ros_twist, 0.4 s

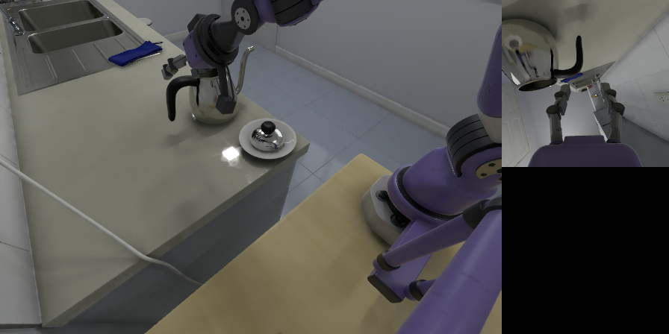R 445 210 184, 77 23 -60, -5 95 30, 50. Camera 58 353 385, 47 -39 -79, -63 -77 0

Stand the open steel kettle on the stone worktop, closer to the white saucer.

twist: {linear: {x: -0.009, y: -0.003, z: 0.017}, angular: {x: 0.00, y: 0.00, z: 0.00}}
gripper: {position: 0.050}
